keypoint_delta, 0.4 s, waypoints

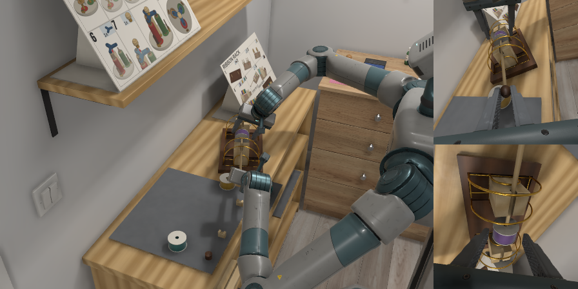R 109 964 1461, -27 83 49, -94 -34 7, 72. L 86 986 1223, -14 54 83, 94 33 -6, 21. Base. Camera 1894, 0 57 82, 100 0 0

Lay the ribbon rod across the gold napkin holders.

R492417492542512471503533462 L500500500481493501520507498 B500500500
